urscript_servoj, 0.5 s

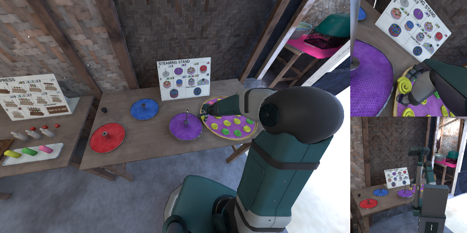R joints -24 22 122 0 0, 526 221 78, 0 0 -100, 91 41 0, 49, tips 15 14 125, 21 77 125, 4 77 125. Torso joints 565. Base. Head 24 53. Camera 8 204 708, 55 25 -80, 41 -91 0
servoj([-0.4132, 0.3809, 2.1233, -0.0087, -0.0085])
rq_move(126)
set_thumb([0.015, 0.014, 0.125])
set_index([0.021, 0.077, 0.125])
set_middle([0.004, 0.077, 0.125])
set_torso([0.565])
set_base([0.000, 0.000, 0.0000])
set_head([0.4224, 0.9214])

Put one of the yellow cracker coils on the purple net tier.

servoj([-0.5344, 0.3380, 2.2926, -0.1300, -0.0007])
rq_move(164)
set_thumb([0.016, 0.024, 0.124])
set_index([0.021, 0.070, 0.124])
set_middle([0.004, 0.073, 0.124])
set_base([0.000, 0.000, -0.0002])
